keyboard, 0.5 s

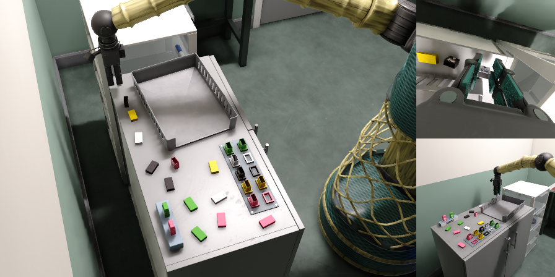R -309 1199 1244, -1 100 0, -26 0 96, 25. Base. Camera 1264, 1 78 63, 100 -2 0

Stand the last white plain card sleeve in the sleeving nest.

> d80 r61 s57 x2
